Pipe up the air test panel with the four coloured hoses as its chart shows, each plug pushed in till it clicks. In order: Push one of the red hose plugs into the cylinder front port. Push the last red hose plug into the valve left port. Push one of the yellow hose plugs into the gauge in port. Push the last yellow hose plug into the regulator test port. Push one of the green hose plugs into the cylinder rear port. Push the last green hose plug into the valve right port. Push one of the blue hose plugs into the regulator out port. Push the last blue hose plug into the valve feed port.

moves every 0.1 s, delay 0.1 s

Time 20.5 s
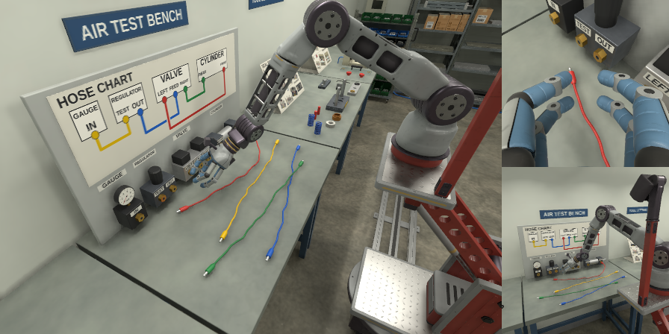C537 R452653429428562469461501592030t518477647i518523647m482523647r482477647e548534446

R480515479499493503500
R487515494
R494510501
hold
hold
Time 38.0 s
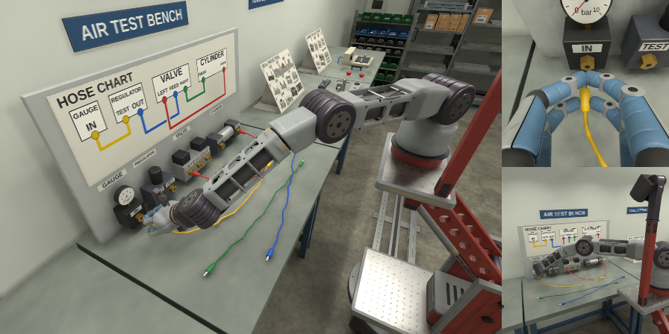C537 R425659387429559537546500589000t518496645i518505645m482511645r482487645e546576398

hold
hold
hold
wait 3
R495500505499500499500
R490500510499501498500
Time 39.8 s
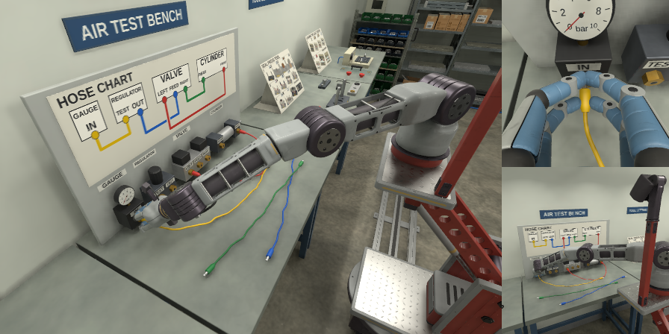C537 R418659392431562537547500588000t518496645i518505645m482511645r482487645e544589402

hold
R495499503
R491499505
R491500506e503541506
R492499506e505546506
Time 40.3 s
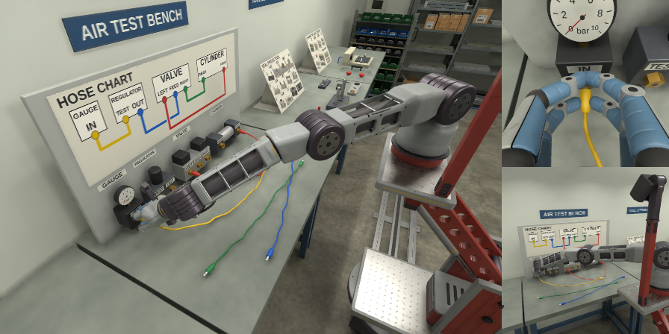C537 R417659392431562537547500588000t518496645i518505645m482512645r482487645e544593402

R494499506e504533505
Rr500536478
hold
hold
R496500505501500503500e496482501
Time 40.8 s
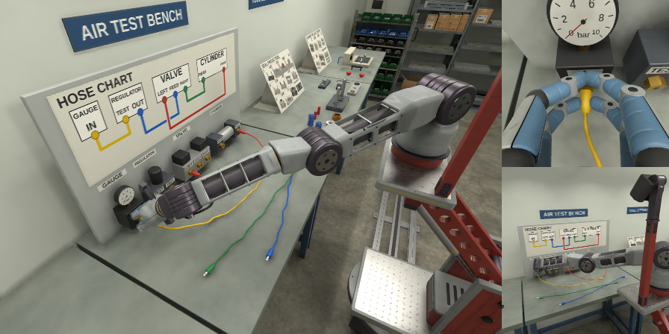C537 R416659393431563537547500588000t518496645i518505645m482512645r482488644e546606404

R496500506e494466500
R496500506501500504500
R496500506502500504500
R495500506502500504500
R495500506502500504500
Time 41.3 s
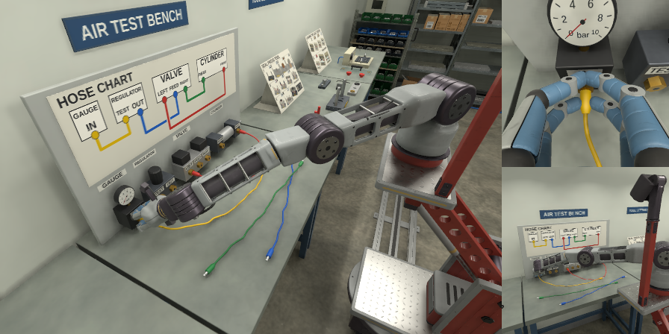C537 R416659393429560538547500588000t518496645i518505645m482512645r482488644e544594402

R494500507502500504500
R494500507502500505500
R493500507502501505500
R493501507502501505500
R493501507502500504500
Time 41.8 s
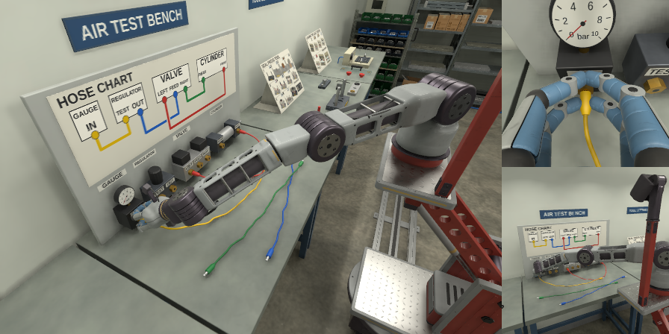C537 R416659393426555539547500588000t518496645i518505645m482512645r482488644e545594402

R493501508502500504500r500535479
R493501508502500505500
R492501508502500505500
R492501508502500505500r500535480
R492501508502500505500
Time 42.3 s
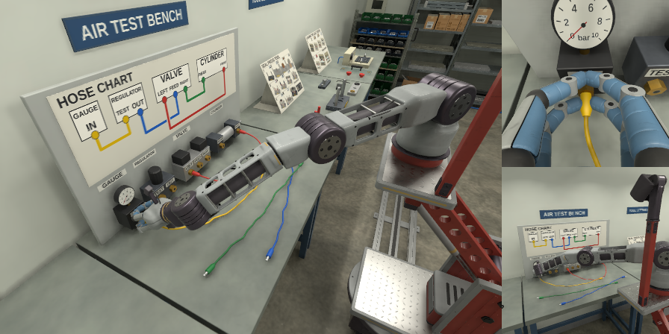C537 R416659393424551541547500588000t518496645i518505645m482512644r482489643e545594401

R492501509502500505500
R491501509502500505500
R491501509502500505500
R491501509502500504500
hold
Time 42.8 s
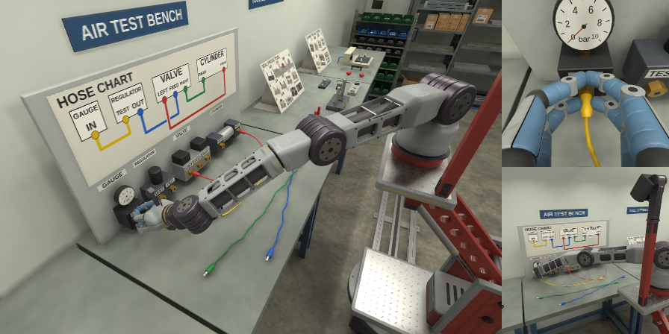C537 R415658393421545542547500588000t518496645i518505645m482513644r482489643e545595401

R492501509501500503500
R495501507
R499501505
R503502503
R505502502
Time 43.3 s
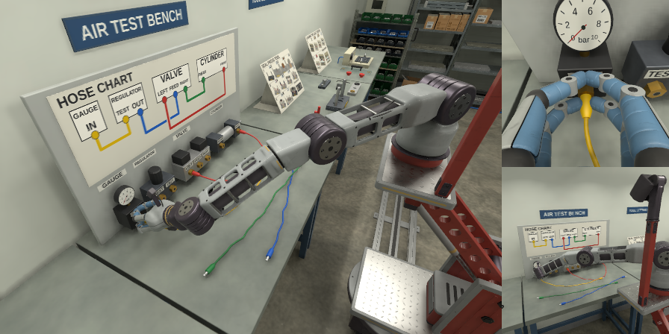C537 R416658393420543542547500588000t518496645i518505645m482512645r482488644e545593400

R504502501r500536479
Rm500463476r500537478
hold
Rr500537477
Rt500525484i500464474r500536478
R501502501t500515490i500475483m500473484r500527485
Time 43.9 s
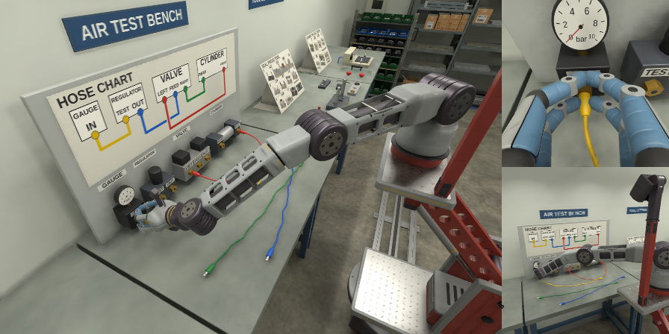C537 R416658393420542542547501588000t518496645i518505645m482511646r482487645e545590400

R500502502t500496498i500498496m500494496r500507497
Rt500483501i500515501m500510500r500492501
Rt500483502i500518502m500512501r500490502
Rm500513501r500489502
Rm500507501r500493501
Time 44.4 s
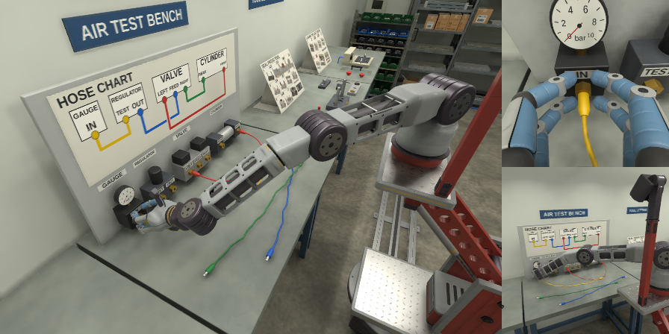C537 R416659394420542542547501588021t518480646i518518646m482520646r482480646e545591400

R501499499m500502500r500498500
R504493497m500499500r500501500
R509485497499501500500
R519478501498504499500
R528477509497508497500
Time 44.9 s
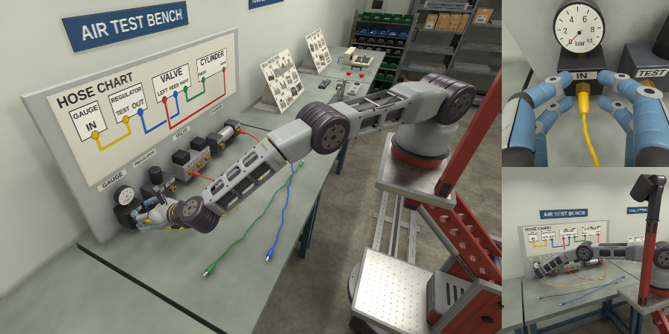C537 R419655393420542543548501588029t518477647i518523646m482523646r482476647e545585399

R533482520496512495500
R535491529494515494500
R536497534493517494500
R536497534493518494500
R535497535494518493500
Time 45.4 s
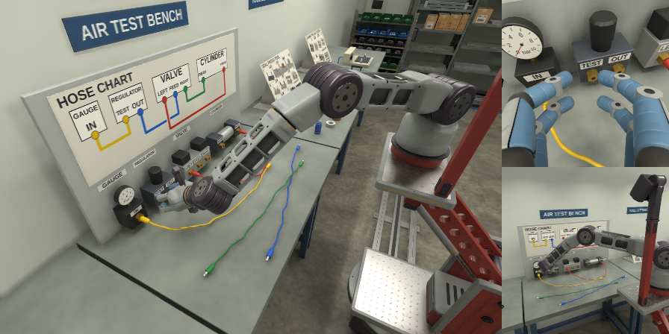C537 R437649406435553555567505574029t518477647i518523646m482523646r482477647e547561400

R535497534494517493500
R536498535494517494500
R537499535494518494500
R538500536495519494500
R538501536496519495500
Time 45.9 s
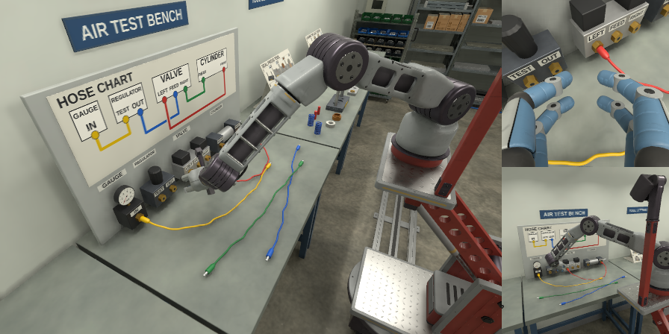C537 R456648424460565565586503550029t518477647i518523646m482523646r482477647e549547407

R539503536498519496500
R539504535499519497500
R539506536499519497500
R539506535500518498500
R539508535502518498500
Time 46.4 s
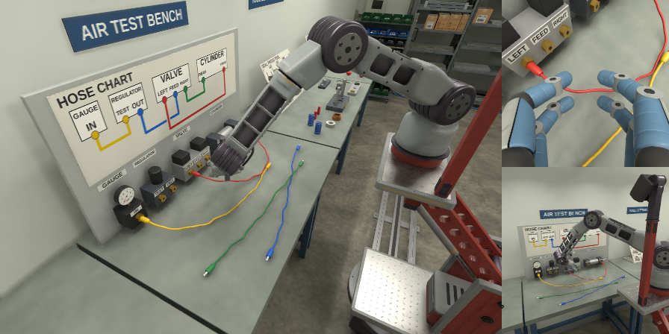C537 R477650443486569571598500520029t518477647i518523646m482523646r482477647e549539415

R539509534503518499500
R539510535504519499500
R539510534504519499500
R539511534505518499500
R539510533505518500500
